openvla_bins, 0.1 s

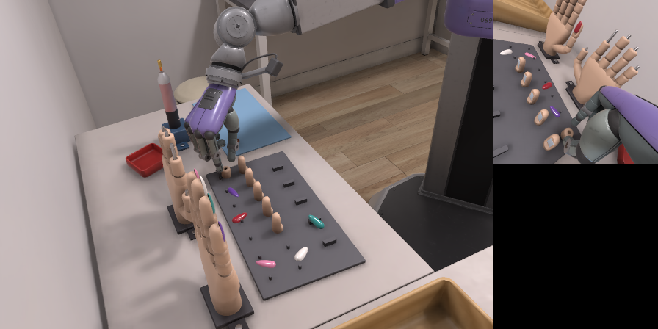R -40 -7 783, 18 80 57, -60 55 -59, 6, tips 15 30 122, 15 64 122, 7 36 87, -8 31 78, -18 32 71. Base. Camera 1312, -11 -78 -61

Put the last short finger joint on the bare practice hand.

128 131 130 128 128 128 8 128 130 129 128 127 128 128 128 128 128 128 128 128 128 128 128 128 128
